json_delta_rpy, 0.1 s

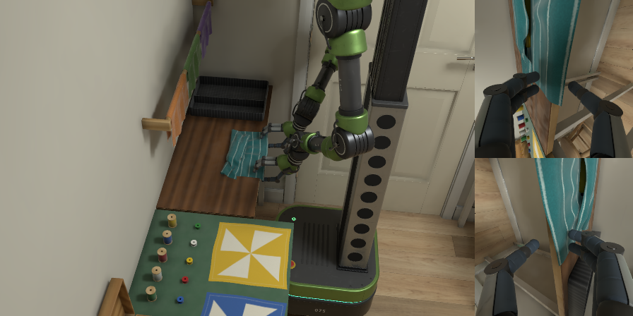R 293 -91 -6, 85 0 -53, 53 0 85, 45, tips 0 -32 145, 12 30 146, -12 30 146. L 298 114 -2, 85 1 -53, -53 0 -85, 45, tips 0 31 146, 12 -30 146, -12 -31 146. Base. Camera 181 1669 1506, 10 -73 -68, -99 -13 0

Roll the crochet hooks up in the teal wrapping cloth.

{"right": {"position": {"x": 0.2, "y": 0.0, "z": -0.7}}, "left": {"grip": 0.36}}
